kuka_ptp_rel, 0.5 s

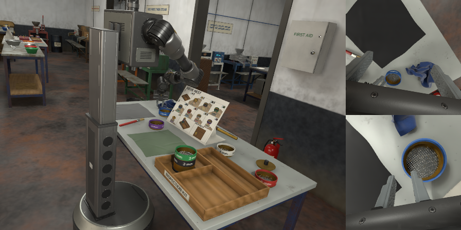R joints 53 -2 -100 86 -44 -46 99, 397 134 96, 26 38 -89, 81 -58 -1, 29. L joints 111 65 -122 144 -75 -5 105, 320 380 323, 0 -1 -100, 87 50 0, 110. Torso joints 935. Base. Camera -649 -1288 654, 60 72 -34, 79 -60 12

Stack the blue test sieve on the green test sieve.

R: PTP_REL {A1 -0.20, A2 -1.22, A3 0.20, A4 -2.28, A5 0.48, A6 0.75, A7 -1.01}
L: PTP_REL {A1 -0.01, A2 0.16, A3 -0.02, A4 -0.12, A5 0.00, A6 0.01, A7 -0.26}
